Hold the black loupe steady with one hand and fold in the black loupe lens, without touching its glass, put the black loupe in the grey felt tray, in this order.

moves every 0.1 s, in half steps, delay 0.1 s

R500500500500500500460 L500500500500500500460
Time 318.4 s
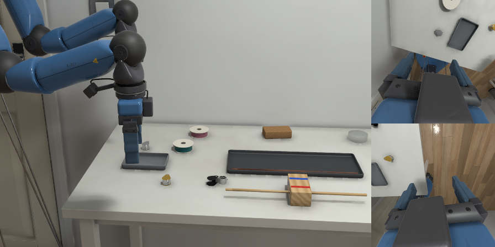C521 R469611495500600500502500400094e395570519 L455609606500600500503500400094e383574630

R507490508501496498460 L507490490499502497460
R522474519502488496460 L519474478498506490460
R540456533503478495460 L536458462495510482500
R554442544506472492460 L550444447493514477460
R563434553507468490460 L559434438493516472460
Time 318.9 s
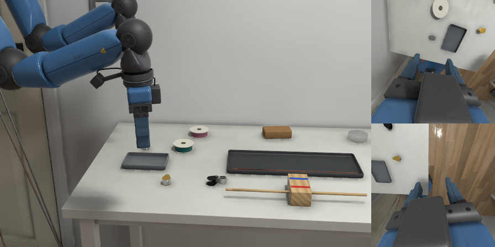C521 R475604500503600502515501401054e398568519 L461602600510599497497498400060e385573628

R566432557507466490460 L561434434493516472460
R566434557507466490468 L562434432493516472462
R566436557507466490500 L562436432493516472500
R567436559507466490500 L561438430492518471500
R569440560507466490500 L561440430492518471500
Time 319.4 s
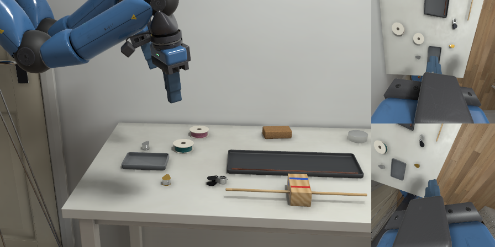C521 R494586516510599511546505411000e413559522 L479584581534593488480495402000e394567620

R570444563507466490500 L564442429493516472500
R571446564507466490500 L565446425493516472500
R574450563505466489500 L567452426492516471500
R575456565505466489500 L566456423492516471500
R574466567507468490500 L566464423492516471500
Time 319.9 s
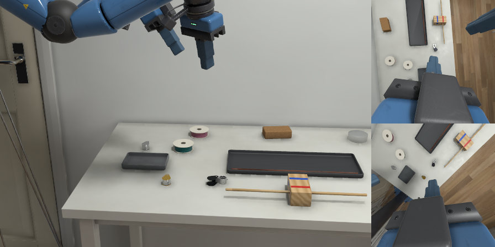C521 R514571533514597521573504432000e429543526 L497569561554580475463496407000e403560611

R573474565507468490500 L566472423493516472500
R561484554507474490500 L553482437493514477500
R541494535504484493500 L536492458494510484500
R520498519502492496500 L518498477
R506498505
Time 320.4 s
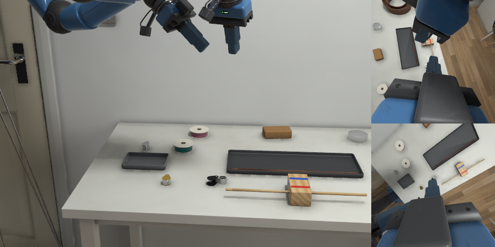C521 R530567548514595529587502451000e441521531 L511564544565567464452500412000e409552605

L498500499499500497500
hold
L499500502
R500502500 L501502503
R500508500e500510500 L500508500e500508500
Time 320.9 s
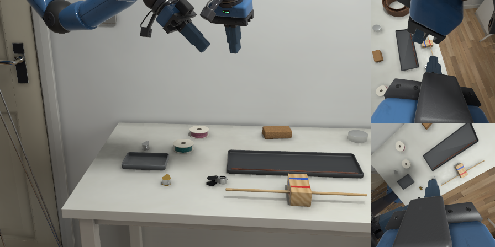C521 R530567548515595529587502451000e442519531 L511564544566566464452500412000e409552605

R500516500e500520500 L500516500e501516498
R500522500e500526500 L500524500e500524500
R500528500e500530500 L499528502e500530500
R500536500e500538500 L497536501e500536500
R499544502e500544500 L500544500e500540500
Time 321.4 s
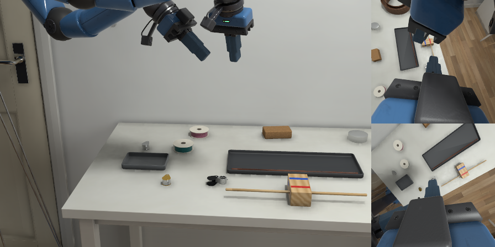C521 R530573548515594529587501451000e442525531 L511570544566566464452500412000e409557605

R499550502e498546499 L500550500e500542500
R500548500e500544500 L500548500e497542501
R500544500e500542500 L500544500e500542500
R498542499e500544500 L498544499e500542500
R498538499e500542500 L498538499e500540500
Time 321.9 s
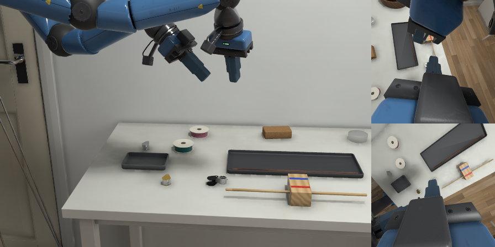C521 R530586548515595529587502451000e442537531 L511584544566566464452500412000e408569605

R500536500e500540500 L499536502e500538500
R500538500e500540500 L499538502e500540500
R500538500e500542500 L500540500e500540500
R500540500e500542500 L500540500e501540498
R500542500e500542500 L500542500e500540500
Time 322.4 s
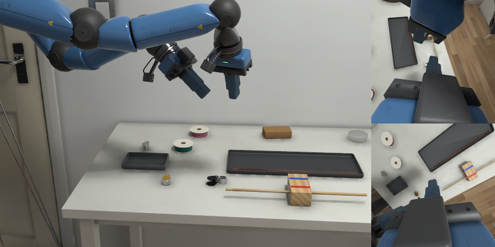C521 R530598548515594529587501451000e442548531 L511595544566566464452500412000e408581605

R500540500e500542500 L498540499e500540500
R500540500e500542500 L498540499e500540500
R499540502e500542500 L500540500e500540500
R497542501e500544500 L499542502e500540500
R498540499e500542500 L499540502e500540500
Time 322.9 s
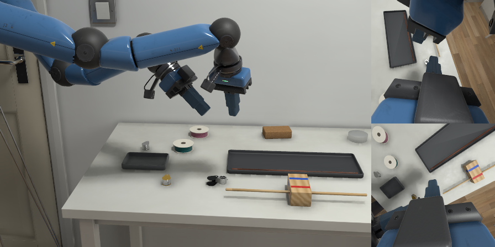C521 R530609548515594529587501451000e442560531 L511607544566566464452500412000e408592605

R500536500e500540500 L500536500e501538498
R500538500e500540500 L500538500e501538498
R500538500e500540500 L498538499e500540500
R500540500e500542500 L498540499e500540500
R500540500e500542500 L500540500e500540500
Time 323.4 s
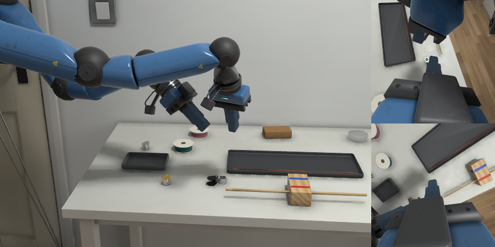C521 R530620548515594529587501451000e442571531 L511618544566566464452500412000e408603605

R500540500e500542500 L500540500e500540500
R500540500e500542500 L499540502e500542500
R500542500e500544500 L499542502e500542500
R500542500e500544500 L500542500e500542500
R497544501e500546500 L498544499e500542500
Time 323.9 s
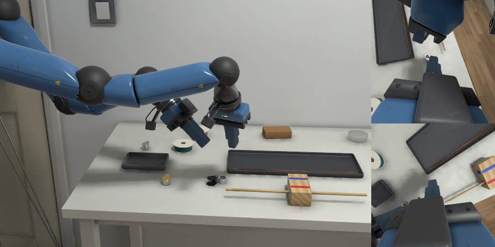C521 R530632548515594529587501451000e442583531 L511630544566566464452500412000e408615605

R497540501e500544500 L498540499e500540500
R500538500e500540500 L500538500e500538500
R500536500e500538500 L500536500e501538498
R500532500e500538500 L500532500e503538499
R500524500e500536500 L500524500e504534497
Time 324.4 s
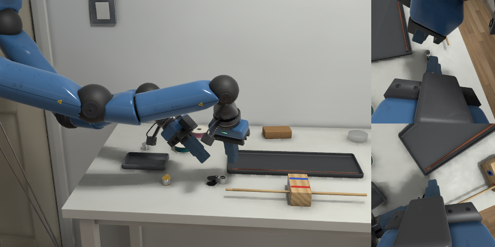C521 R530643548515595529587502451000e442594531 L511641544566566464452500412000e408626605

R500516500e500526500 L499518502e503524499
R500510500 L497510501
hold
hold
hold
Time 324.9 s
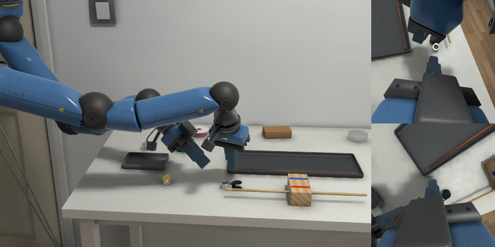C521 R530647548515595529587502451000e442599531 L511644544566566464452500412000e409632605

hold
hold
R501492489507500495500 L506496487494494504500
R505484476517502488500 L514492471487488509500
R510484461527504482500 L522490455480482515500
R513486451536506477500 L527496444473476518500
